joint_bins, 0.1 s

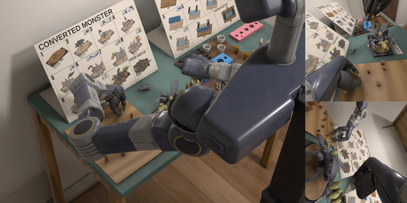R joints 107 33 -135 116 -20 -28 6, 468 -159 122, 68 -22 -69, 62 68 39, 0, tips 21 44 80, 17 47 124, 6 44 75, -10 40 66, -22 39 60. L joints 27 63 -92 51 110 -56 -53, 541 74 30, -24 -10 -97, -40 92 0, 6, tips 15 -31 124, 15 -62 125, 6 -44 75, -10 -40 66, -22 -39 60. Torso joints 649. Base. Camera -402 787 1345, 50 -46 -73, -66 -75 1

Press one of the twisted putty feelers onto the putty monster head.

128 128 128 128 127 128 129 0 128 128 128 128 128 128 128 128 128 128 128 128 128 128 128 128 128 128 128 128 128 128 18 128 128 128 128 128 128 128 128 128 128 128 128 128 128 128 128 128 128 128
